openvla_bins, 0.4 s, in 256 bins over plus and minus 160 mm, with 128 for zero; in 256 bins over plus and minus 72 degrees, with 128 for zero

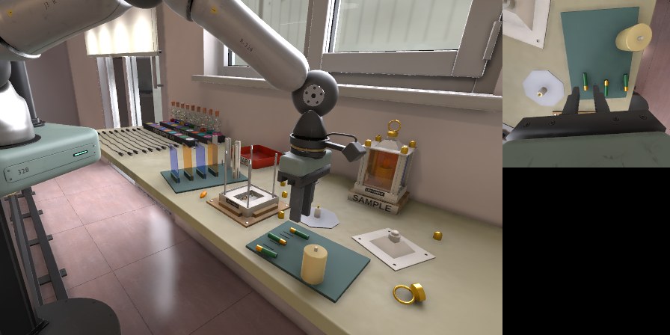R 96 87 527, -5 94 33, -67 22 -71, 25. Base. Camera 1052, 5 -94 -33

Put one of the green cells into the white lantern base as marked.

128 151 137 128 129 128 57 128 128 128
